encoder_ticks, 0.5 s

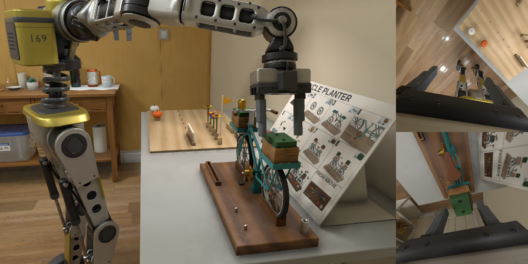R joints 42 98 -61 49 92 -77 -106, 185 -792 219, -14 -22 -97, 86 -51 -1, 66. L joints 122 53 -96 117 116 -98 65, 354 197 381, 0 0 -100, 0 -100 0, 110. Torso joints 484. Base. Camera -334 -1144 404, 62 73 -30, 76 -65 1
2528,3164,1359,2605,3092,1177,847,66,3436,2646,951,3376,3367,930,2788,110,484,0,0,2048

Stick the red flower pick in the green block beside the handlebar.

2541,3187,1465,2631,3025,1079,851,66,3436,2646,951,3376,3367,930,2788,110,484,0,0,2048
